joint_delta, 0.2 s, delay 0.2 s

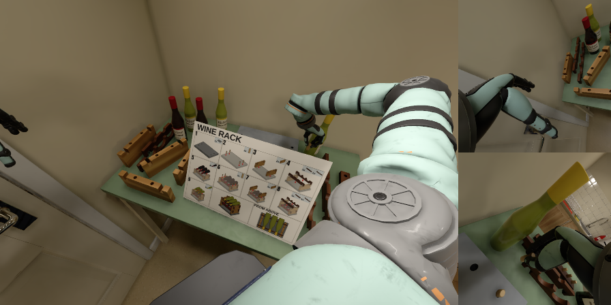R joints 61 90 -88 86 -136 110 -69, 326 -603 111, -3 -1 -100, -71 -71 3, 3, tips 13 30 104, 20 45 105, 6 48 105. L joints 98 71 -68 115 108 -98 98, 477 176 378, 0 0 -100, -100 0 0, 81, tips 13 10 103, 18 -89 104, 3 -90 105. Torso joints 338. Base. Head -32 46. Camera 82 -43 607, 56 -36 -74, -52 -85 2

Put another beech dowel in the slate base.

R494380508342493434449497t501512496i499494498m499493496 L502501501502502499501500 B500500500
